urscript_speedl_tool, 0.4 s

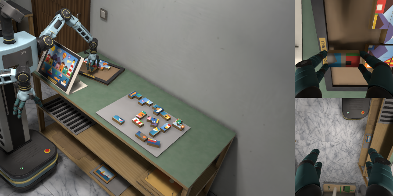R -494 1010 1138, 0 100 0, 58 0 82, 112, tips 19 -66 131, 19 66 131, -19 66 131, -19 -66 131. L -279 1230 1997, 0 100 0, 41 0 91, 74, tips 19 44 131, 19 -46 131, -19 -46 131, -19 44 131. Base. Camera 1301, 9 59 80, 99 -15 0

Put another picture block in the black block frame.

speedl(in_tool([0.002, -0.001, 0.000, 0.00, 0.00, 0.00]), a=5) # right
rq_move(0) # right
set_thumb([0.000, 0.000, 0.000]) # right
set_index([0.000, 0.000, 0.000]) # right
set_middle([0.000, 0.000, 0.000]) # right
set_ring([0.000, 0.000, 0.000]) # right
speedl(in_tool([0.001, -0.001, -0.001, 0.00, 0.00, 0.00]), a=5) # left
rq_move(120) # left
set_thumb([0.000, 0.000, 0.000]) # left
set_index([0.000, 0.000, 0.000]) # left
set_middle([0.000, 0.000, 0.000]) # left
set_ring([0.000, 0.000, 0.000]) # left
set_base([-0.215, 0.013, -0.003])
